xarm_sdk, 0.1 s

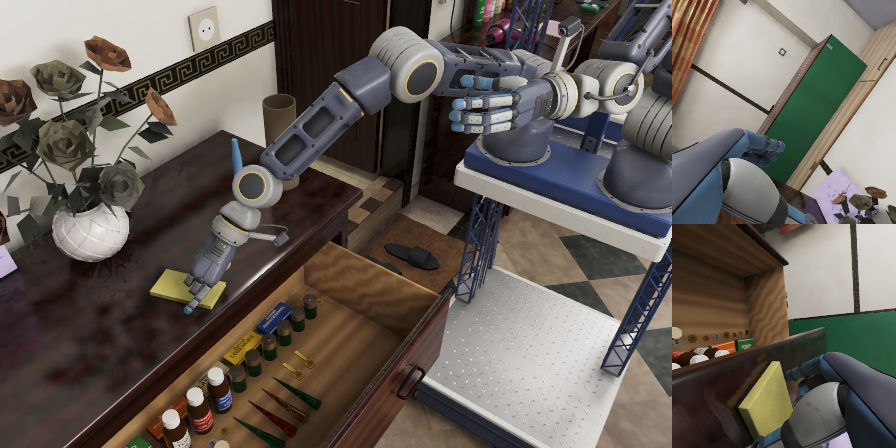R 894 -420 958, 16 -45 -88, 95 32 1, 55, tips 12 -7 104, 12 85 105, 5 36 60, -8 35 52. L 657 -87 1344, 34 -94 -5, -94 -33 -8, 81, tips 13 10 103, 18 -89 104, 3 -89 105, -11 -90 102. Camera 1315 179 1697, -62 -45 -64, -59 81 0
right.set_servo_cartesian([894.0, -420.2, 957.6, 179.6, 28.6, 108.4])
right.set_gripper_position(582)
right.move_thumb(12.1, -7.0, 104.3)
right.move_index(12.5, 85.2, 105.1)
right.move_middle(5.0, 36.3, 59.7)
right.move_ring(-8.5, 34.9, 52.1)
left.set_servo_cartesian([656.9, -87.3, 1344.2, -121.5, -84.6, -128.8])
left.set_gripper_position(850)
left.move_thumb(12.6, 10.3, 103.3)
left.move_index(17.8, -89.0, 104.3)
left.move_middle(3.3, -89.5, 105.3)
left.move_ring(-10.6, -90.1, 102.1)

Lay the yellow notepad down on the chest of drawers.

right.set_servo_cartesian([893.8, -420.3, 959.3, 179.6, 28.6, 108.4])
right.set_gripper_position(578)
right.move_thumb(12.2, -6.7, 104.4)
right.move_index(12.5, 85.0, 105.4)
right.move_middle(5.0, 36.6, 61.4)
right.move_ring(-8.5, 34.3, 54.9)
left.set_servo_cartesian([656.8, -87.3, 1344.2, -120.8, -84.6, -129.6])
